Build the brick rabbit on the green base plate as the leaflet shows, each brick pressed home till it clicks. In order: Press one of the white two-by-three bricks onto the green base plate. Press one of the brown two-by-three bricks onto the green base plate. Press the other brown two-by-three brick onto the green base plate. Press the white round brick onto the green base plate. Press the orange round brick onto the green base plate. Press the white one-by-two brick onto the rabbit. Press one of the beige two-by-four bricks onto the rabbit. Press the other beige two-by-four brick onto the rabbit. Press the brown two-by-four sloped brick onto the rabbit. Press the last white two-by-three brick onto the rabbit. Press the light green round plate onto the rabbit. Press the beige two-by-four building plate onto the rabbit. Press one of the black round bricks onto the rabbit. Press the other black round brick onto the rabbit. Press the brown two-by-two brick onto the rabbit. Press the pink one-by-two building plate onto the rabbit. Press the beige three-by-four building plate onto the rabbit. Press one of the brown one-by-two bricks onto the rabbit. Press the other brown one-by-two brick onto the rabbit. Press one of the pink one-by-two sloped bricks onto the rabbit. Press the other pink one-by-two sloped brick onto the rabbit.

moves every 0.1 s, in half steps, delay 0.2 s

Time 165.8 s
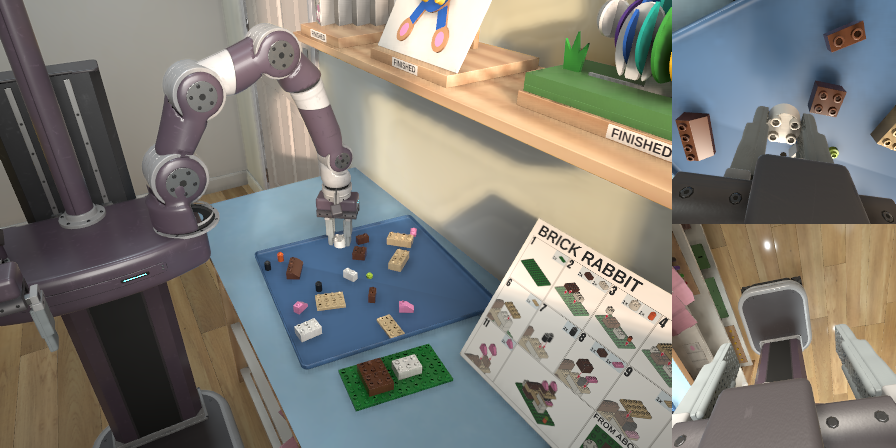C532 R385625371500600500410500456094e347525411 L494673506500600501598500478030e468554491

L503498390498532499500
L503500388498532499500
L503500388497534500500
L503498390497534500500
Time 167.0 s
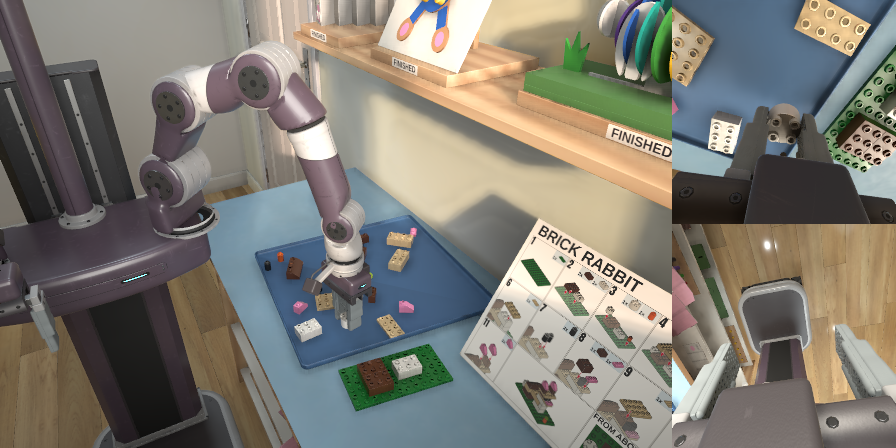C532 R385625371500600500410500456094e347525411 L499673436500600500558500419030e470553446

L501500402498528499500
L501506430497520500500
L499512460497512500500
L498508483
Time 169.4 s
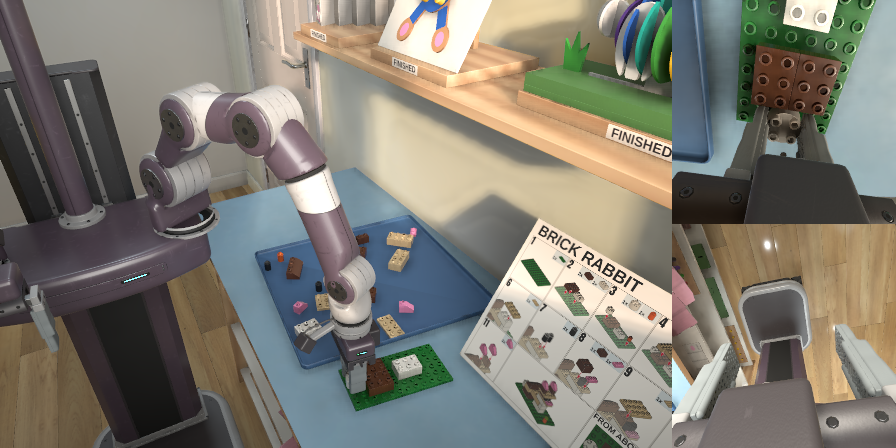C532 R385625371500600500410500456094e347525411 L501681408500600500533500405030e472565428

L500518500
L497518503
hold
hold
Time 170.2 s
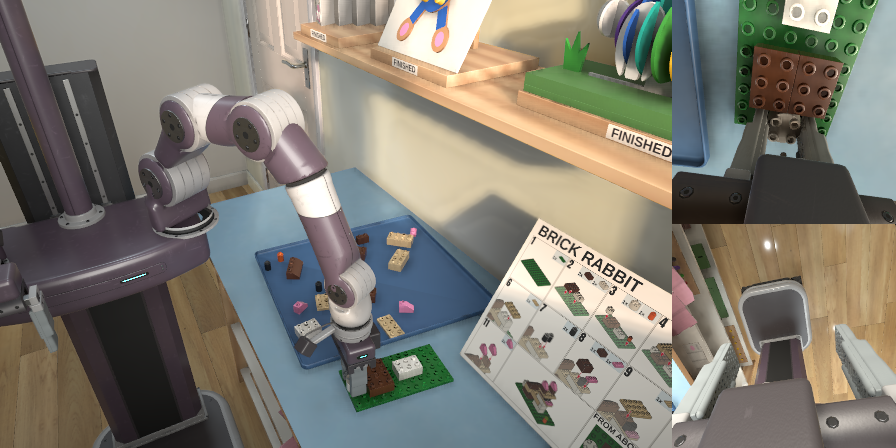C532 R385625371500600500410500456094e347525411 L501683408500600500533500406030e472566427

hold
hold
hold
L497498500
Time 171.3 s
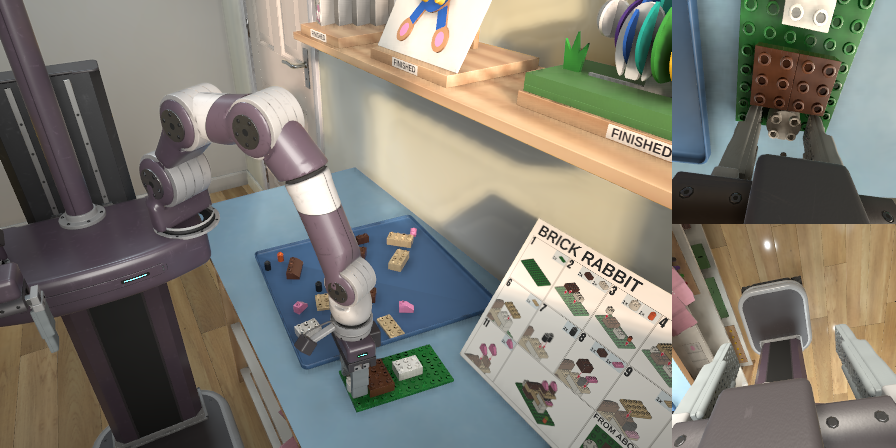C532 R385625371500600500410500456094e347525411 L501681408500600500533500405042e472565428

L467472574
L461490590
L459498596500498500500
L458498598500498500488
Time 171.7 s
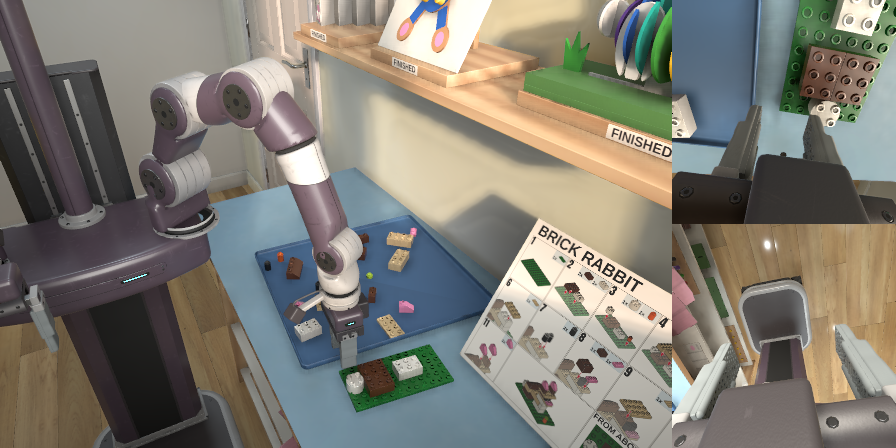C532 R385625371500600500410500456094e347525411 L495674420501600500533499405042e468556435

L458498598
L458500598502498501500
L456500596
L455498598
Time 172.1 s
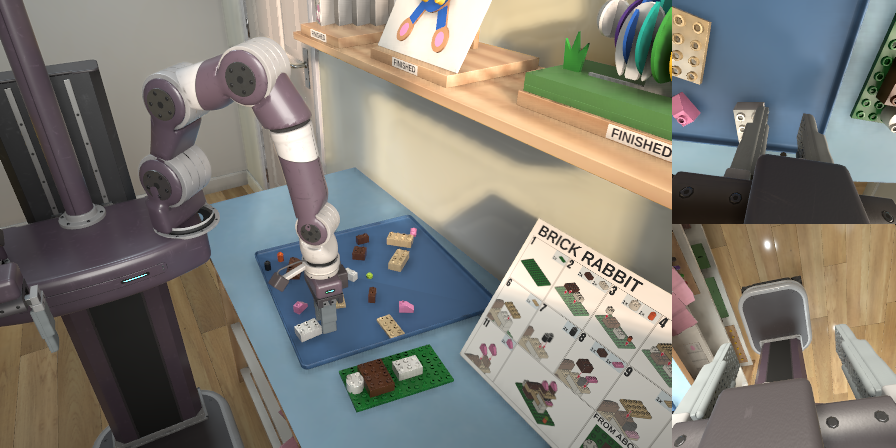C532 R385625371500600500410500456094e347525411 L486674441500600499534499406030e467551447

L458498598
L458500598503498500500
L456500599e483498574
Re497504503 L456500599500498500500e467500577
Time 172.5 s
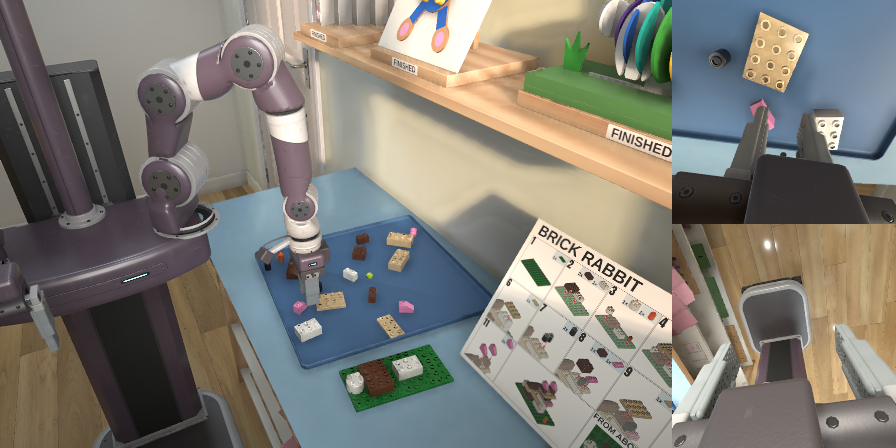C532 R385625371500600500410500456094e347525411 L477674461500600499534499406030e464549461

Re499498502 L459498596e449502574
L459496596e447502570
Re500498500 L459496599e451502568
L459498599500498500500e458502566
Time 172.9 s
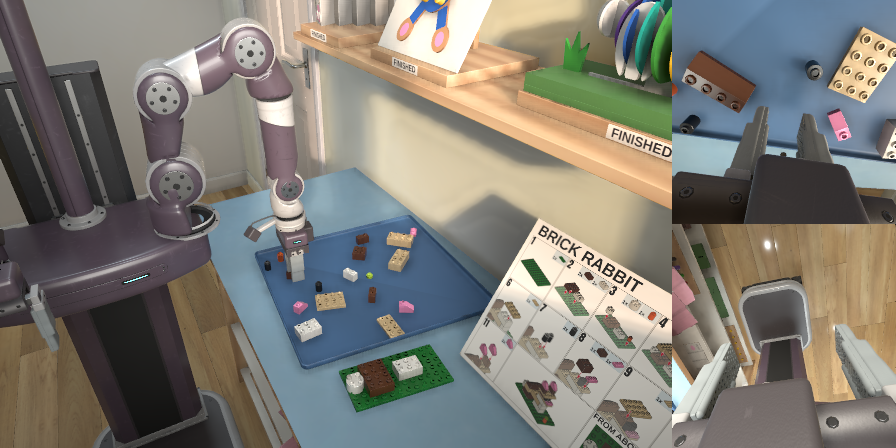C532 R385625371500600500410500456094e347525411 L468675482500600500535500406030e459549477

Re500498500 L457500595e466504563
L458504588
L470510564
L483514536
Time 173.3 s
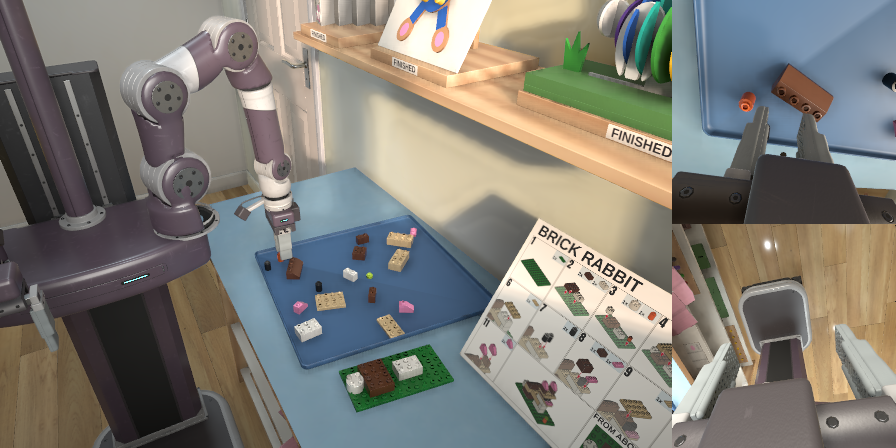C532 R385625371500600500410500456094e347525411 L459674502501600498536498407030e448549490

L492510516
hold
hold
L498498499
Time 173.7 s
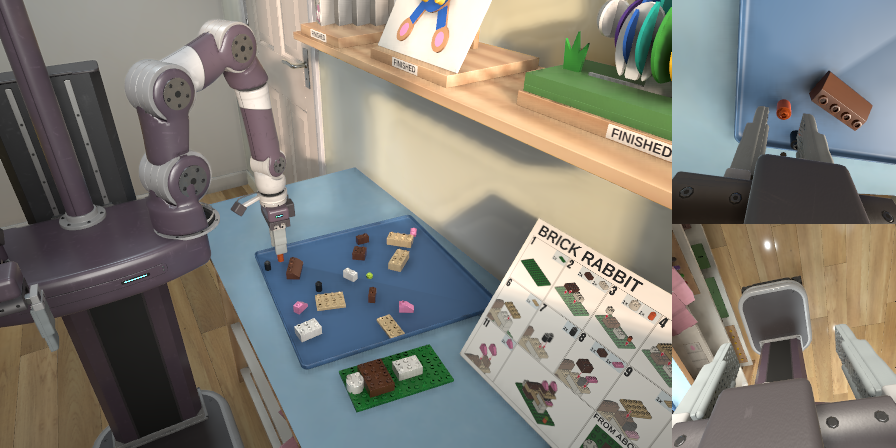C532 R385625371500600500410500456094e347525411 L456677509500600499536499407030e446552497

hold
hold
hold
L500498497
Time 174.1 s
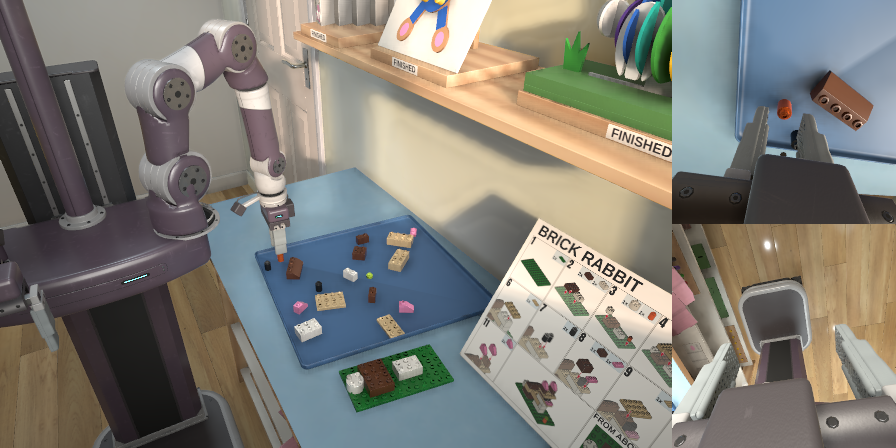C532 R385625371500600500410500456094e347525411 L456676509500600499536499407030e446552497

hold
hold
hold
L498510499
L498520499
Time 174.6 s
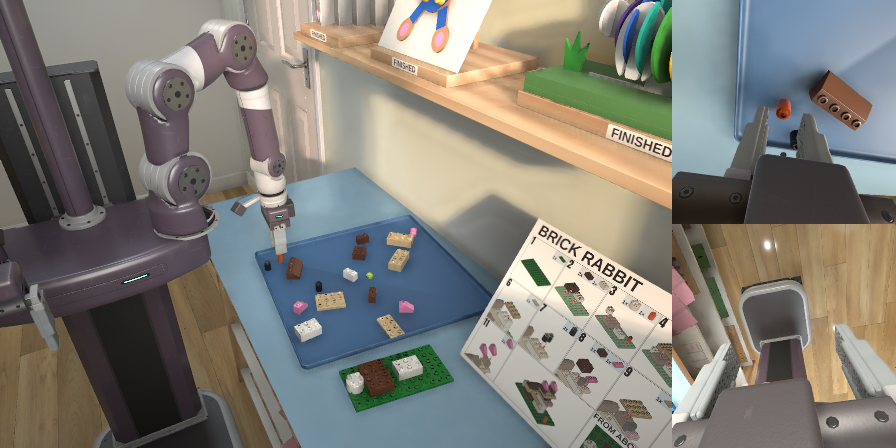C532 R385625371500600500410500456094e347525411 L456676509500600499536499407030e446552497

L498526499
Re500498500 L498528499e506528508
L497522500503498500500e503520503
Re500500500 L498510499e500512497
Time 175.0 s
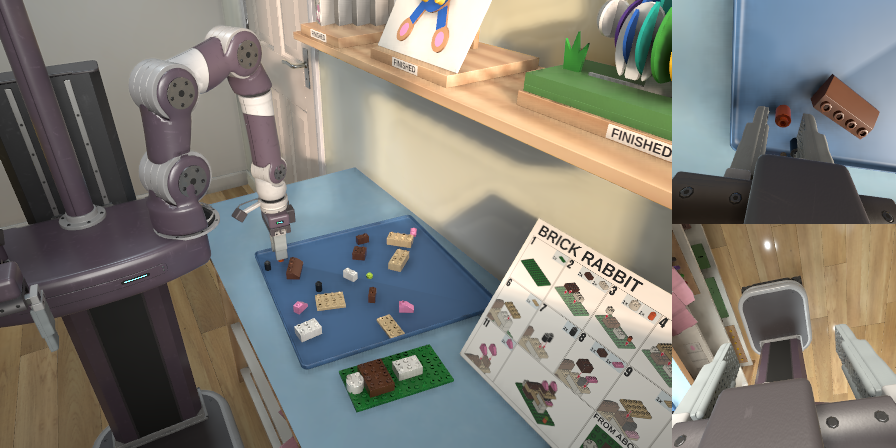C532 R385625371500600500410500456094e347525411 L456681509500600499536499407030e448555499

L498502499500500500500e500504497
Le500500500
hold
L498500499500500500470
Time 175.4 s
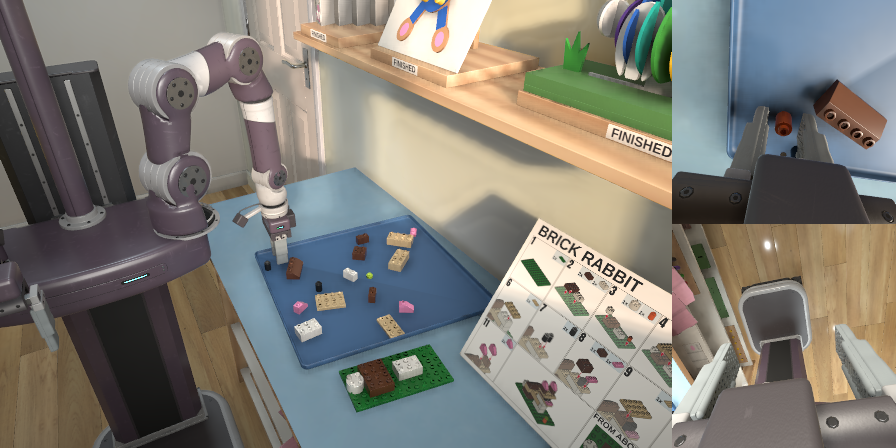C532 R385625371500600500410500456094e347525411 L456684509500600500537500407030e448558499

hold
hold
hold
L498498499
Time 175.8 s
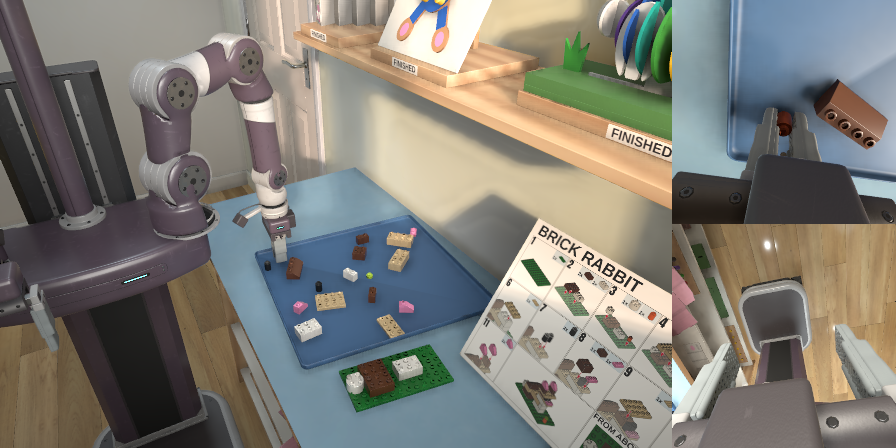C532 R385625371500600500410500456094e347525411 L456684509500600500537500407014e448558499

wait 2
L498482499
L503466497
L517454483
L534454463
L551470441
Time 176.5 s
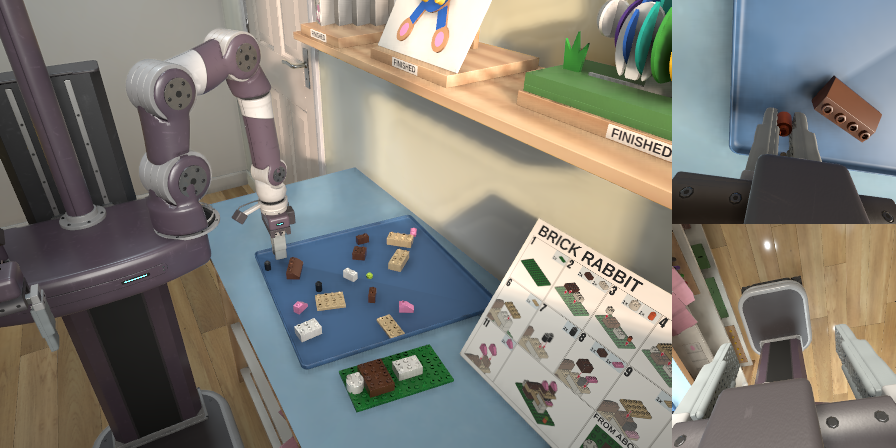C532 R385625371500600500410500456094e347525411 L456680509500600500537500407014e447555497

L566492427
L572502422
L572504420
L572504420497502497500
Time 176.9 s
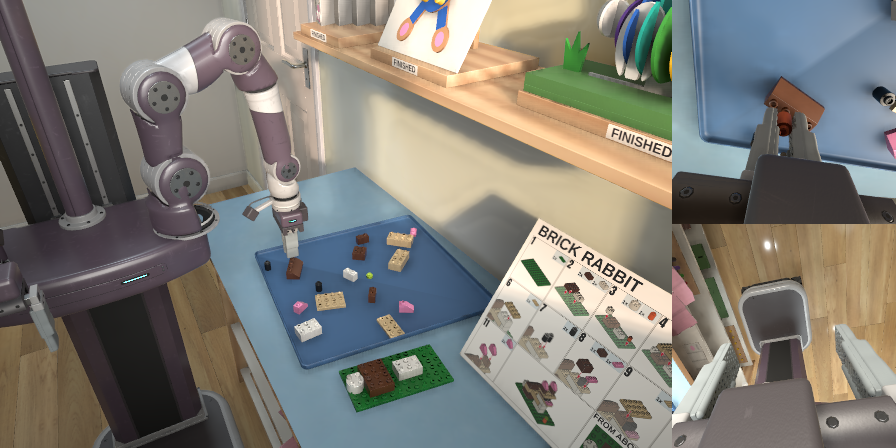C532 R385625371500600500410500456094e347525411 L467674498499600501537501407014e451550487

L571504418
L572502420
L572502420
L572504420498502499500
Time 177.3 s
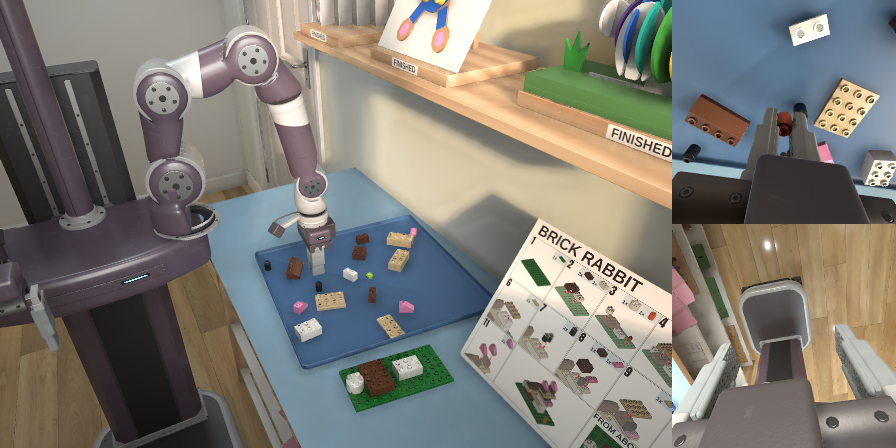C532 R385625371500600500410500456094e347525411 L483675481499600501536501407014e461552475

L572504420
L572504420
L571502421
L571502421
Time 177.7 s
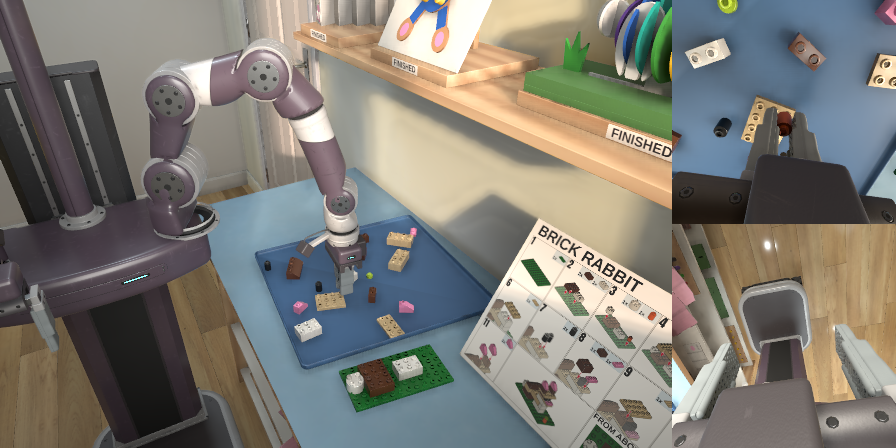C532 R385625371500600500410500456094e347525411 L499676465499600501535501406014e469556464

L571504421
L571504421498502499500
L571502421
L571502421
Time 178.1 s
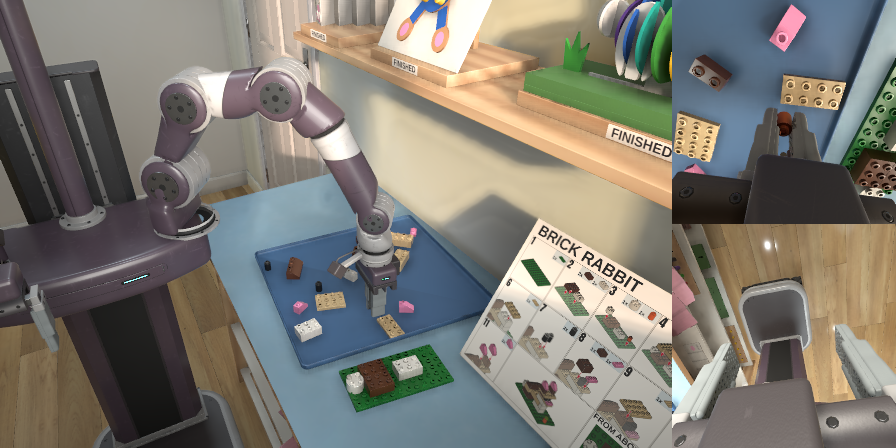C532 R385625371500600500410500456094e347525411 L515677448499600501535501406014e476562454

L571504421
L568504424
L563504430497502497500
L544508451
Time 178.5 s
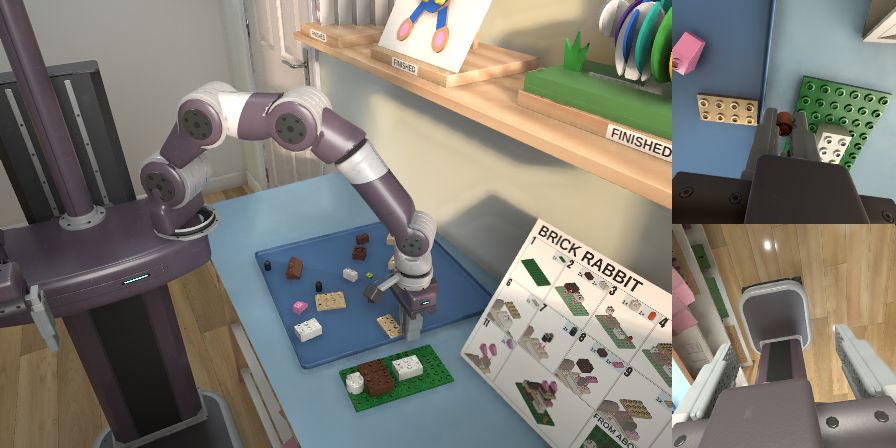C532 R385625371500600500410500456094e347525411 L531677431499600501535501406014e483572445

L525514474
L510510488500500497500
hold
hold
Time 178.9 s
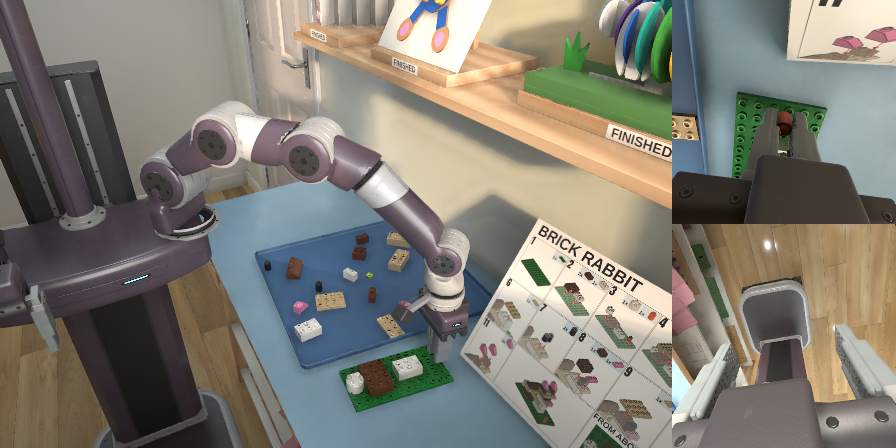C532 R385625371500600500410500456094e347525411 L541679420499600500534500406014e488582440

hold
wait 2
L497496503
hold
hold
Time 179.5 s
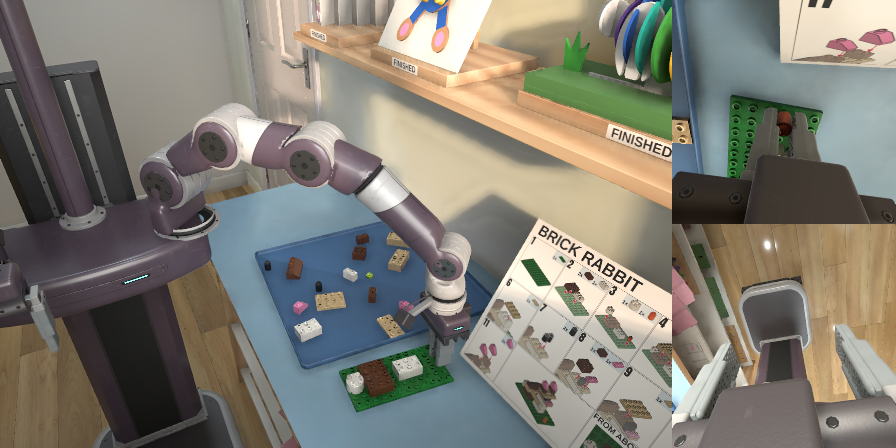C532 R385625371500600500410500456094e347525411 L541680420500600500534500406014e488583439

hold
L498502499499502502500
L497506497
L498504499
L497500500
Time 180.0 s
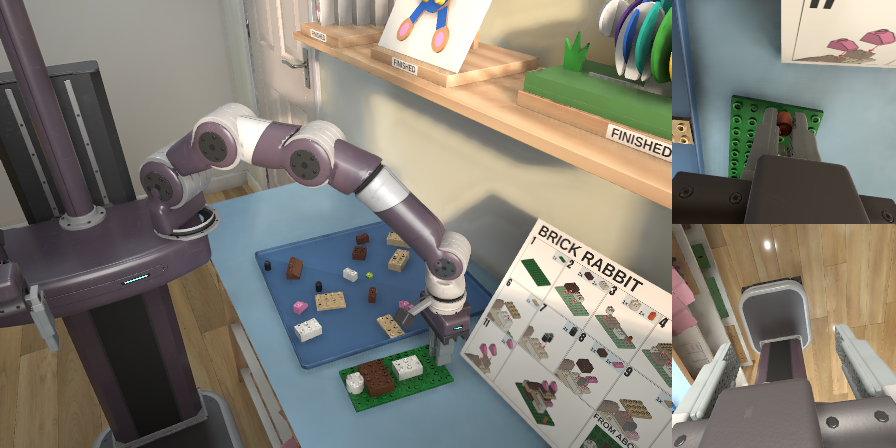C532 R385625371500600500410500456094e347525411 L541680420500600500533500406014e488584439

hold
hold
L498508499
L498516499
L497512500
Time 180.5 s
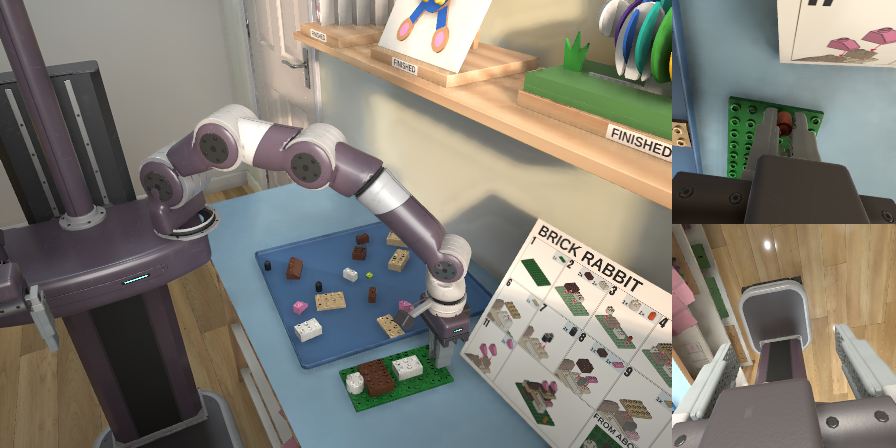C532 R385625371500600500410500456094e347525411 L541681420499600500533500406014e488584439

L497508503
hold
hold
hold
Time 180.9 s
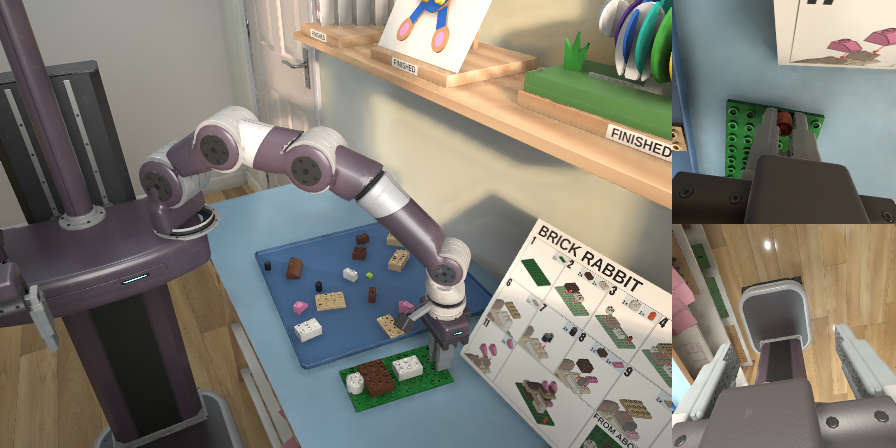C532 R385625371500600500410500456094e347525411 L541683419500600500533500406014e489586439

L497504500
L497500500
hold
L499498502500500500512
hold
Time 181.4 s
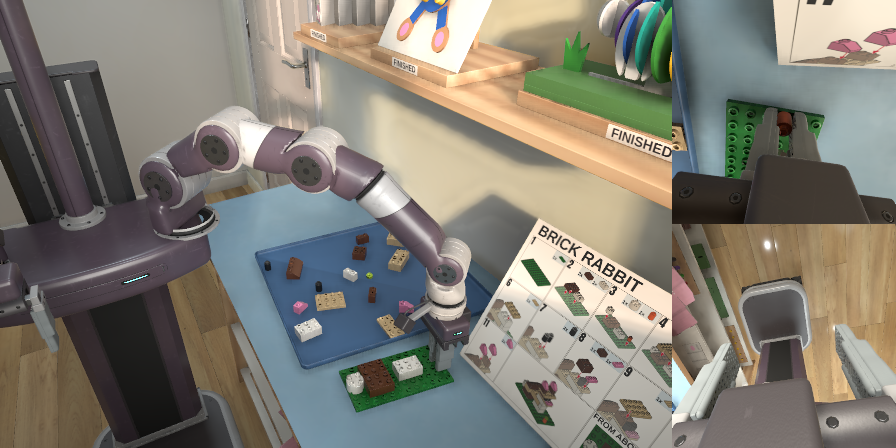C532 R385625371500600500410500456094e347525411 L541683419500600500533500406014e489586439

hold
hold
hold
hold
L497498500
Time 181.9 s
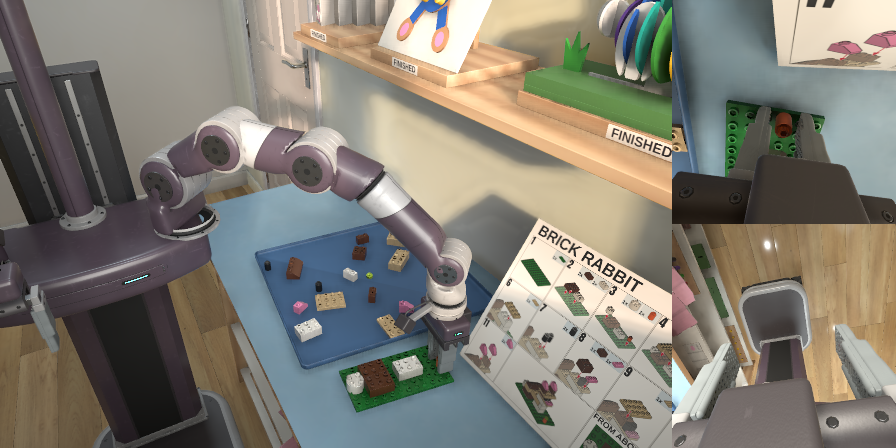C532 R385625371500600500410500456094e347525411 L542683419500600500533500406026e489586439

L497496500
L497482500
L496466505
L486452523500510500500
L473444545500520500500
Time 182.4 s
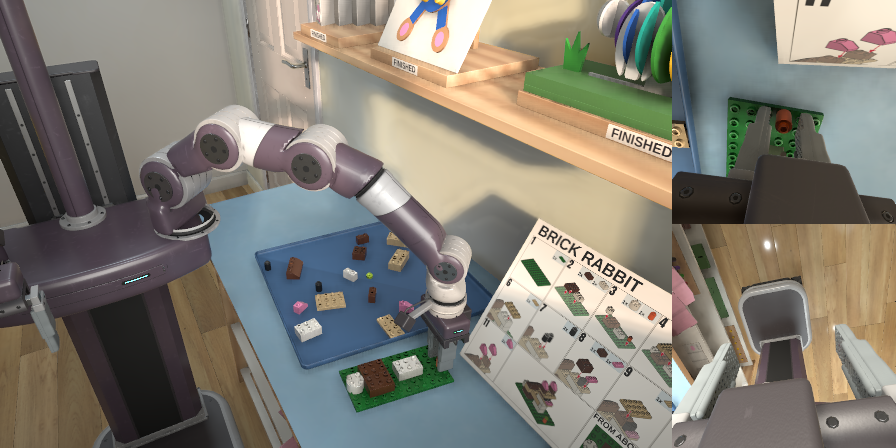C532 R385625371500600500410500456094e347525411 L541681419500600500533500406026e488585439

L462450565500528500500
L453462578500532500500
L448468584502534501500
L448472584502536501504
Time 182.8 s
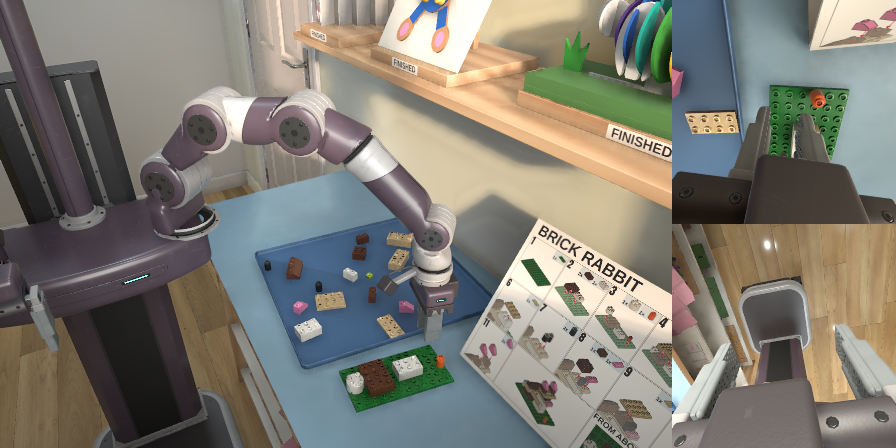C532 R385625371500600500410500456094e347525411 L535671430500600499517499401026e484572444

L450478586502536501500
L450486586502536501500
L450494586502536501500
L450500586502536501500
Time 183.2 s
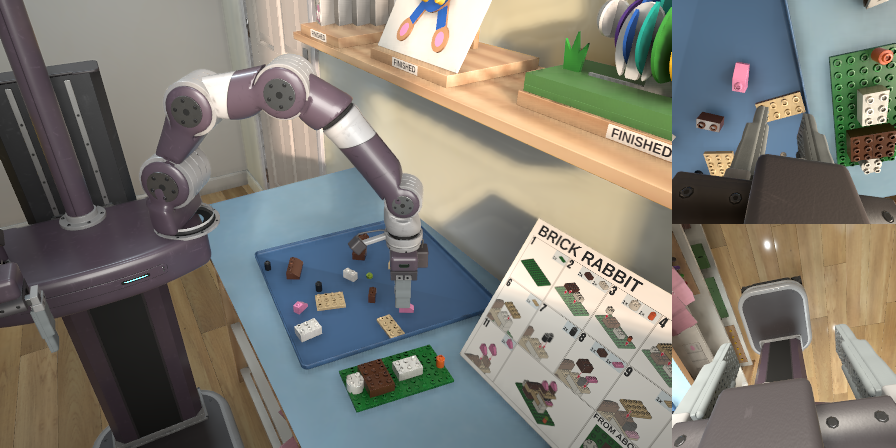C532 R385625371500600500410500456094e347525411 L524666448501600499491499400030e477560454

Re500498500 L448508584502536501500e474490544
L448516584502536501500
L448522584502536501500
L451526584502536501500
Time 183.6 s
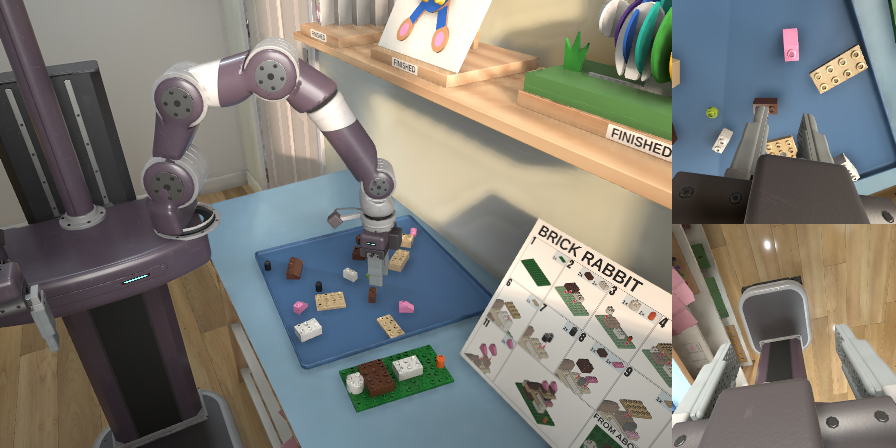C532 R385625371500600500410500456094e347525411 L514667466500600499465499407030e471555464

L449526583502536501500
L453526575503534500500
L466524553503524500500
L480522530502512501500
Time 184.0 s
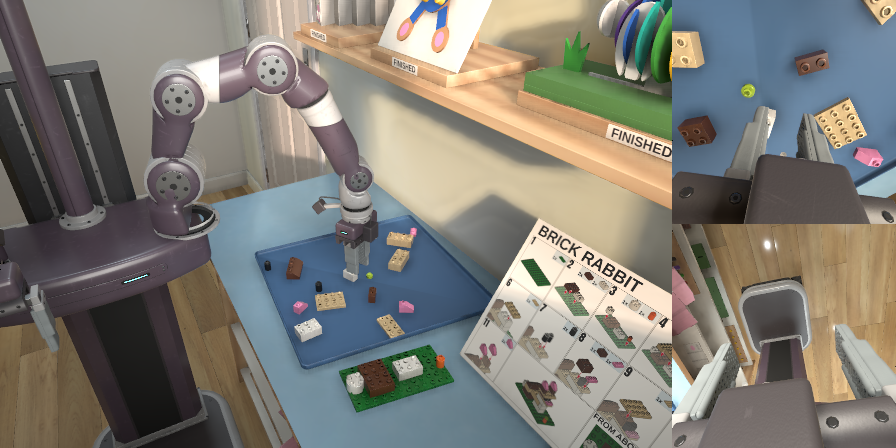C532 R385625371500600500410500456094e347525411 L503673483500600499441499419030e469556475

L493514512
hold
L497498500
hold
